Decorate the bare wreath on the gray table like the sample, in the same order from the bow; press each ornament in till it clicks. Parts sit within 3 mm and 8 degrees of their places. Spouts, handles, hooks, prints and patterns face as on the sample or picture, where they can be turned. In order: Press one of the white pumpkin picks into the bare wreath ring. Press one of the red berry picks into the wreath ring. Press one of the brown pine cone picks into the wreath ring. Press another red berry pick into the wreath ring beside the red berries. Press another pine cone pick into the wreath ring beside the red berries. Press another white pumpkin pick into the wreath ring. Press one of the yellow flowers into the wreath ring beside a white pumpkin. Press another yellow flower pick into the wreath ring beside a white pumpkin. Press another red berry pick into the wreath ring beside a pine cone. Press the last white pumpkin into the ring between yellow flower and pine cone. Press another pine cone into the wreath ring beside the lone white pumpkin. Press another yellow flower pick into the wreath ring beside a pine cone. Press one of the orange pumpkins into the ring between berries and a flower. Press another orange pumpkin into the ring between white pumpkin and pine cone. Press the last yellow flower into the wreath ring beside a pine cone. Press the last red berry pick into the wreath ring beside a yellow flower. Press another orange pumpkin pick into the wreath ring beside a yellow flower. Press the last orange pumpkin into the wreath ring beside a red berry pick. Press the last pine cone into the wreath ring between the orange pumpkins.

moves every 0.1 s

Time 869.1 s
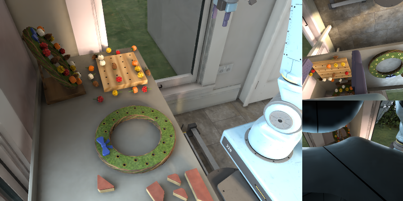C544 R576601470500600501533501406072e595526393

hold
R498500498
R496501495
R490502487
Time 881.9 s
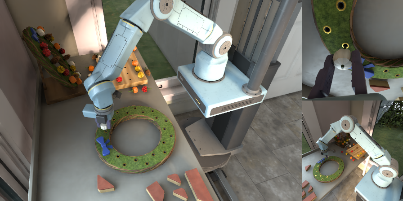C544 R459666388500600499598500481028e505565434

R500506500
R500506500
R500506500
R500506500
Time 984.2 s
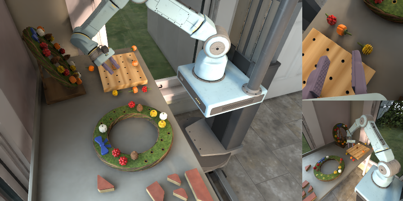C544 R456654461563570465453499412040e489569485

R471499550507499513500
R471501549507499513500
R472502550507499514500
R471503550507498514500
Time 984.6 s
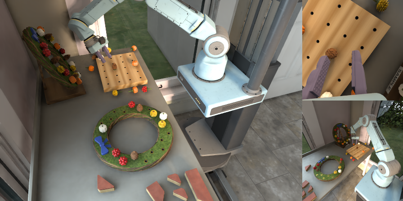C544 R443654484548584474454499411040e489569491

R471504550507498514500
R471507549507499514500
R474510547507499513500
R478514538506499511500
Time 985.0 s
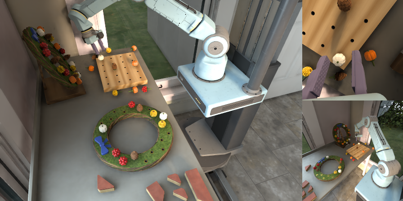C544 R431656506531594485457500410040e488573498

R484514527504500508500
R493512514502500505500
R498509505
hold
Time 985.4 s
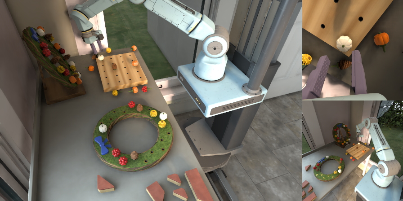C544 R427661513523597489457500410040e487576501

hold
hold
R502509498
R504517496
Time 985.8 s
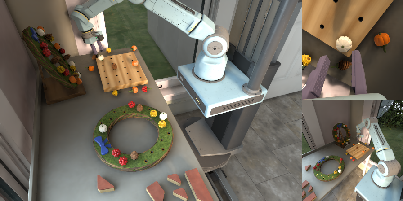C544 R427663513523597489457500410040e487576501

R505520496500500499500
R504517498
R503514499
R503510499
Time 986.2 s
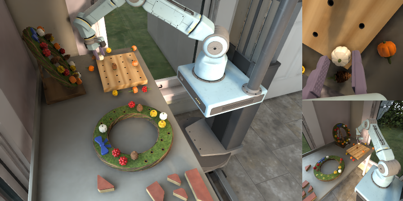C544 R429670512524597489457500410040e485579501

R502506500
R501502502
hold
hold
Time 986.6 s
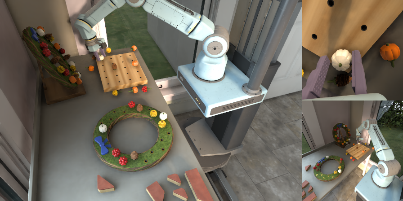C544 R430672512524597489457500410040e485579501

R500500500500500500460
hold
hold
hold
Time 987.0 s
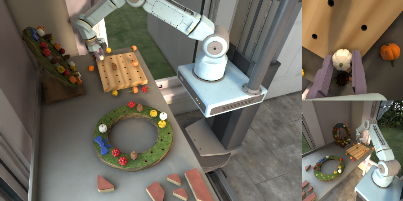C544 R430672512524597489457500410031e485579501

hold
hold
hold
hold
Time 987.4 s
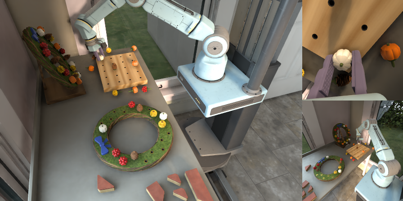C544 R430672512524597489457500410029e485579501

R500496499
R500491499
R500480499
R502470497
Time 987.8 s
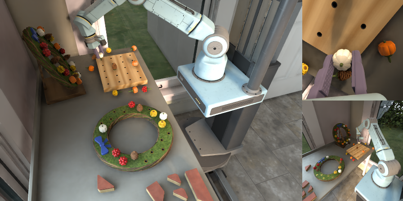C544 R430666512523597489457500410029e486577501

R511467485
R521471471500499500500
R529480460
R533488455500499500500e522466480
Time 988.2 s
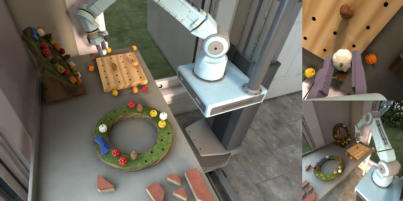C544 R438656501523597489458500409029e494563494

R534493454e521471480
R534495452500498499500e520475478
R534497452
R534498453500499500500
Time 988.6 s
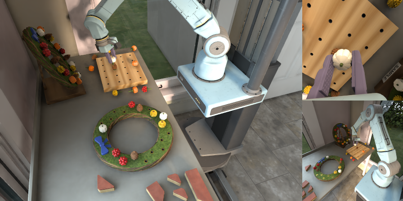C544 R454653478524597490460500408029e503551485

R534498454500499500500
R534499453500498500500
R534500453
R534501453500499499500
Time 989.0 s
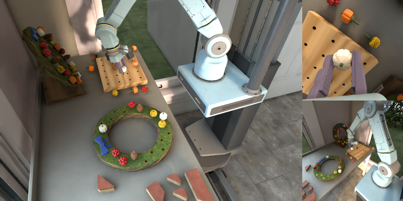C544 R469653457524597490461500408029e511544475

R534502453500499499500
R533503454500498500500
R534504453
R533506453500499500500
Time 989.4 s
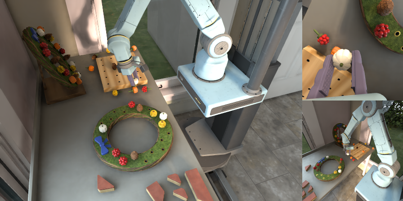C544 R483655436524597491463500407029e516541465

R533509454500499500500
R532511456500499500500
R527513463500499500500
R520515472
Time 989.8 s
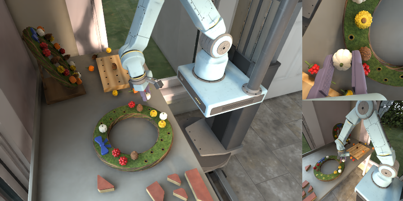C544 R495659420524597491464500407029e519542453

R510512485
R504508494
R501504499
hold
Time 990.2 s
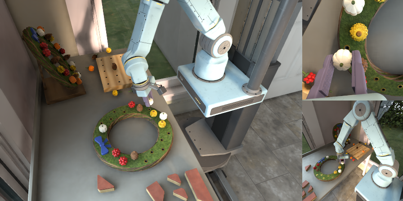C544 R498663416524597491465500406029e518544450

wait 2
R500501500
R500503501
R500505501
R500506501
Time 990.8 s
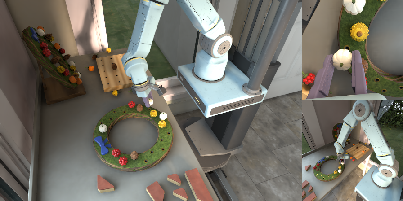C544 R498664416524597491465500406029e517545450

R500506500
R500505500
R500505500
R500506500
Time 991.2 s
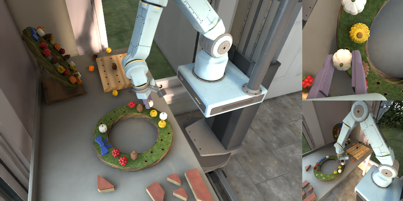C544 R498667416524597491465500406029e515546449

R500506500
R500506500
R500505500500499500500
R500505500
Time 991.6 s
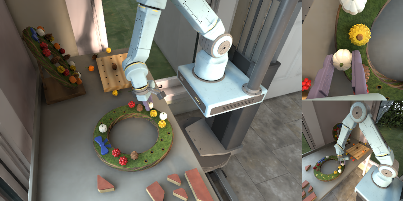C544 R498669416524597491465500406029e514548448

R500506500
R500506500
R500506500
R500507500
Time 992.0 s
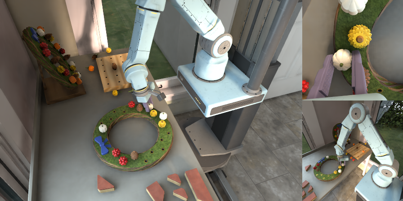C544 R498671416524597491465500406029e512549447

R500509500
R499500500
hold
hold
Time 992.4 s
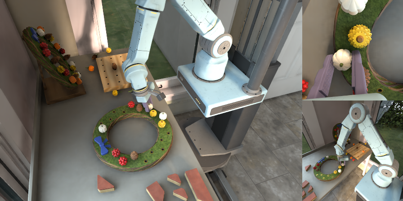C544 R498671416524597491466500406029e512549448

hold
hold
hold
R501500500500500500510
R501500500500501500507
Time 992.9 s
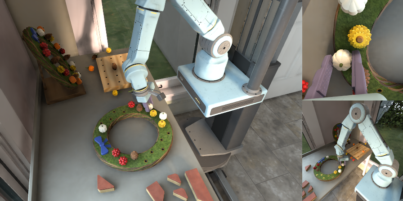C544 R498671416524597491466500406032e512549448

hold
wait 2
R500500500
R499499499
R499497498
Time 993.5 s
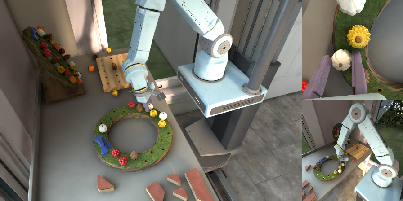C544 R498671416524597491465500406037e513549448

R500493499
R497487506
R493481516
R485481531
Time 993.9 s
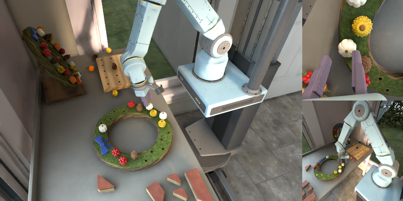C544 R495664420524597491465500406037e515546451

R479487545
R474492552
R472494554
R471496552501501500500
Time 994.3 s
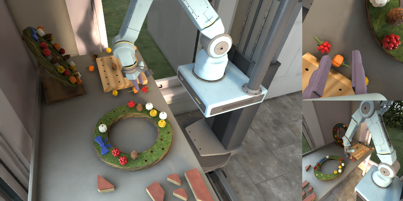C544 R484661443524597491465500407037e514543464

R468498553501503500500
R467499551503506501500
R466499550504511502500
R465500549506516503500
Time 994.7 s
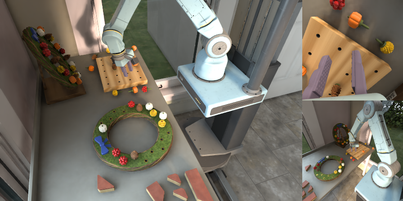C544 R470660465521597492453503412037e510545474

R464501548507519503500
R462502546508522503500
R462502545509524504500
R462502543509525504500
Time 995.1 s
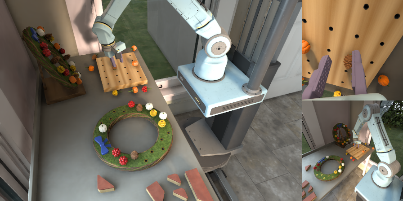C544 R456661483516599497430509430037e503550477

R462502543509527505500
R462504541510527505500
R461503540511529505500
R461504539510529504500e477528502
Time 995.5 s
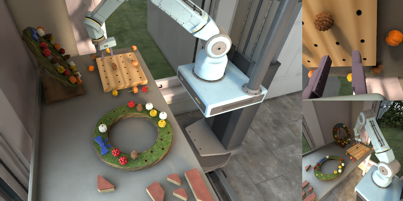C544 R439662502510599507407512467037e495560478

R462505538510529504500e477531503
R462506538511530505500
R463507536511529505500
R466508534510528505500
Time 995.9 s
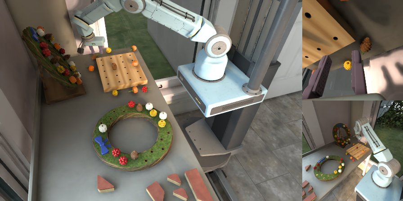C544 R421665521510598520402506517037e484576479

R472510529509524504500
R480509520506517503500
R489508511503509502500
R496505505502504501500
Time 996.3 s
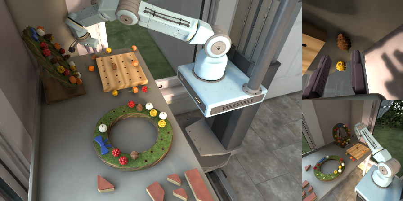C544 R414668528511596525408501539037e478590483

hold
hold
hold
R500501500
R501509501
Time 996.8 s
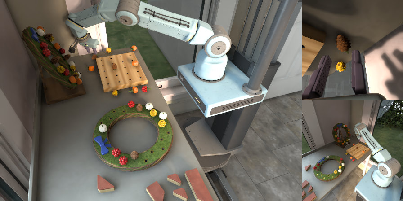C544 R414669528511596525408500539037e478591483

R503516503500499501500
R503519504
R502517504
R501514504
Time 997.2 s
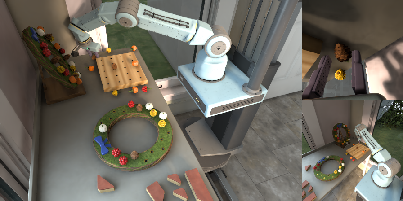C544 R415676530510596525408499539037e477593483

R502510503
R502505501
R502502500
hold
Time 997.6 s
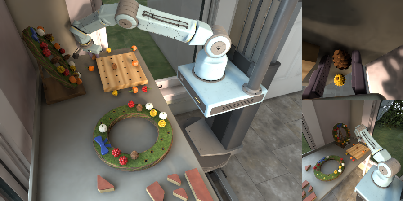C544 R415679531510596525408499539037e476595483

hold
hold
R500500500500500500463
hold
hold
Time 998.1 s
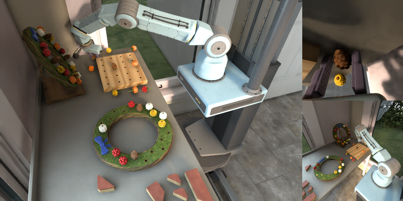C544 R416679531510596525408499538029e476594483

hold
hold
hold
hold
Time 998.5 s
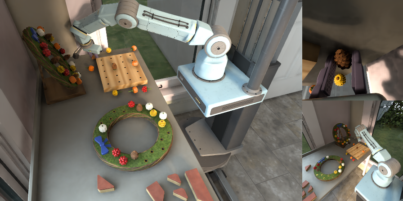C544 R416679531510596525408499538026e476594483

hold
R500496500
R501490499499500500500
R502478495498499500500
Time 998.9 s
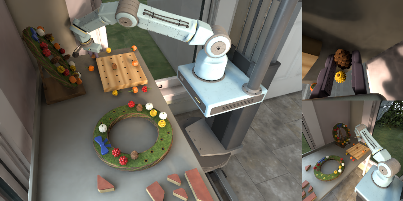C544 R416676530510596525408500538026e477593483

R503469489495498500500
R507470473488496500500
R512476459481493500500
R515481451478492500500
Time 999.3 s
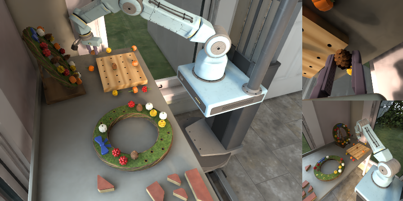C544 R420664517508600505405506530026e482580483

R516485448476491500500
R516488447476491500500
R516489448477491500500
R517490446476491500500
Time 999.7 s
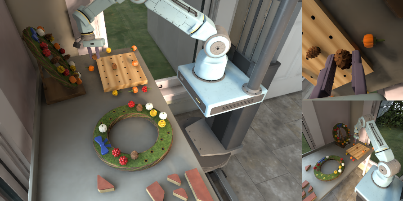C544 R425659497509597477402513516026e488569486

R517491445476491500500
R517492447477491500500
R518492445477491500500
R518493446477492500500
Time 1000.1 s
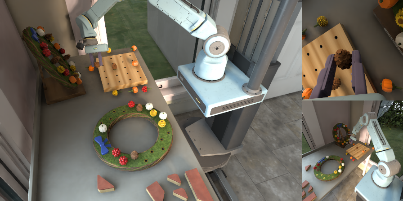C544 R434655470514581443401514496026e491565489

R518494445477492500500
R518495446478492500500
R519496445478492500500e495509506
R519497444479492500500e493511505
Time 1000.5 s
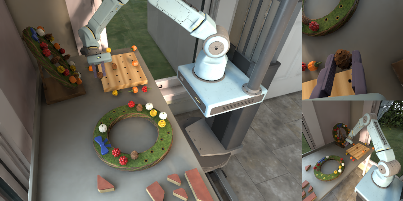C544 R442653446522559422402510480026e491566490

R519498445480492500500e491514500
R519500443481493500500
R519502444483494500500
R520506443486495500500
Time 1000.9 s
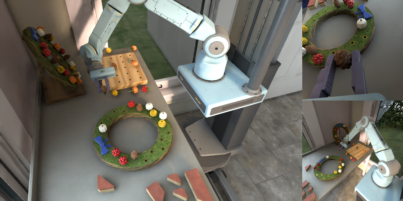C544 R450653421530537412405502469026e486573488

R519510445490497500500
R516516454494498500500
R512519467
R506517482
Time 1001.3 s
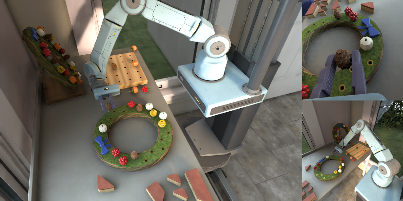C544 R456660403533530410406500466026e482580480

R502511493
R500506499
hold
hold
hold
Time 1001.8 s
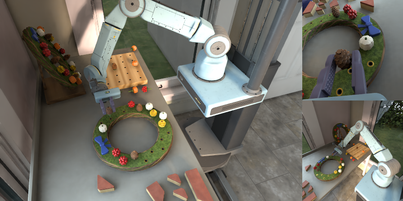C544 R456662402532530410406500466026e481583479

R500501501501500501500
R500503502
R501505502
R500506501
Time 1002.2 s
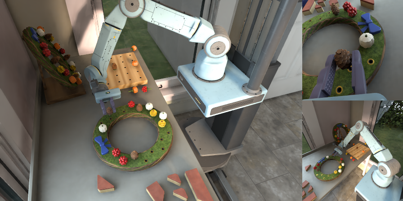C544 R456664403532531411406499466026e481583479

R500506501
R500505500
R500506500
R500506500
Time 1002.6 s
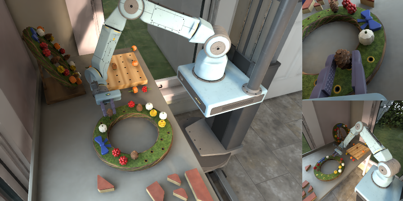C544 R456666403532531411406500466026e480585479

R500506500
R500505500
R500506500
R500506500
